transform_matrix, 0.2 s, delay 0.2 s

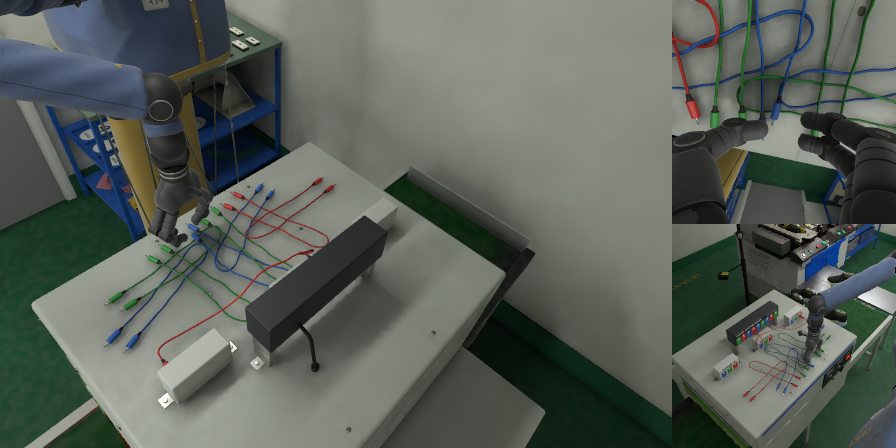R 614 -331 46, 0 0 -100, 20 -98 0, 36, tips 0 -30 159, 15 28 160, -15 28 160. Base. Camera 1302 -660 887, -41 54 -74, 73 68 9
matrix: 0.979 0.203 0.004 0.614 0.203 -0.979 -0.002 -0.331 0.003 0.003 -1.000 0.046; gripper: 0.036; thumb: 0.000 -0.030 0.159; index: 0.015 0.028 0.160; middle: -0.015 0.028 0.160
base: 0.000 0.000 0.000

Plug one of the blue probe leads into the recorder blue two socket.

matrix: 0.995 0.045 0.084 0.627 0.045 -0.999 0.000 -0.322 0.084 0.004 -0.996 0.025; gripper: 0.021; thumb: 0.000 -0.023 0.159; index: 0.015 0.020 0.160; middle: -0.015 0.020 0.160
